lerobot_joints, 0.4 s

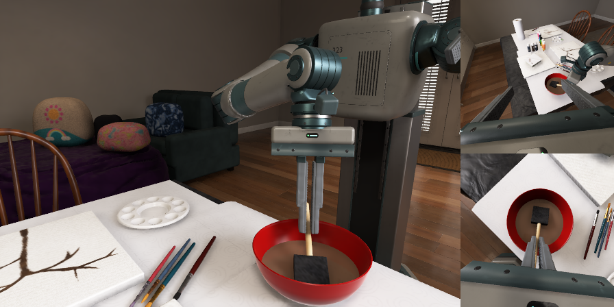R joints 71 -7 -70 76 -122 96 37, 627 186 73, 16 13 -98, 61 -79 0, 8. L joints 26 78 10 138 -100 78 34, 520 392 345, 76 -23 -61, -27 -96 2, 128. Torso joints 612. Camera 1027 439 327, -64 -72 -27, -74 67 -2
{"right_j1.pos": 70.9, "right_j2.pos": -6.6, "right_j3.pos": -69.8, "right_j4.pos": 76.1, "right_j5.pos": -122.1, "right_j6.pos": 96.1, "right_j7.pos": 36.7, "right_grip.pos": 6, "left_j1.pos": 25.8, "left_j2.pos": 78.1, "left_j3.pos": 9.9, "left_j4.pos": 137.6, "left_j5.pos": -100.0, "left_j6.pos": 78.1, "left_j7.pos": 34.4, "left_grip.pos": 100, "t1.pos": 612.2}

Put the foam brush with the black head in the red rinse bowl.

{"right_j1.pos": 70.9, "right_j2.pos": -6.9, "right_j3.pos": -70.1, "right_j4.pos": 75.5, "right_j5.pos": -122.3, "right_j6.pos": 95.9, "right_j7.pos": 36.5, "right_grip.pos": 0, "left_j1.pos": 25.7, "left_j2.pos": 78.0, "left_j3.pos": 9.9, "left_j4.pos": 137.6, "left_j5.pos": -100.0, "left_j6.pos": 78.1, "left_j7.pos": 34.3, "left_grip.pos": 100, "t1.pos": 612.2}
